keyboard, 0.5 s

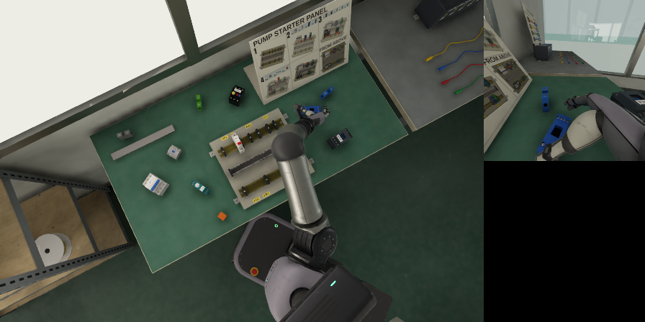R 296 1154 411, -3 71 70, 100 1 4, 81, tips 13 -10 103, 20 89 104, 5 90 105, -8 34 55. Base. Camera 1204, 0 99 16, 100 0 0

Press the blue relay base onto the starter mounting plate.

> f24 w1 e1 x1
